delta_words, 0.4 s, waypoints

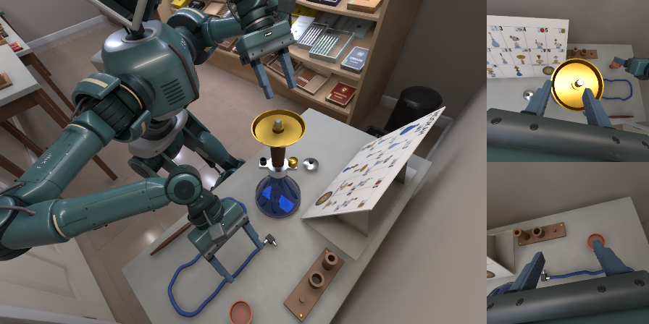R -57 503 146, 43 80 -42, -70 0 -71, 80. L 48 299 447, 29 82 -50, -86 0 -51, 50. Base. Camera 722, -9 77 63, 99 11 0

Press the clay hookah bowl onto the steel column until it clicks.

R left 31 down 81 near 38 tipaway 1 cw 16 tipleft 1 L right 98 down 65 away 65 tipnear 3 ccw 2 tipright 2 B500500500
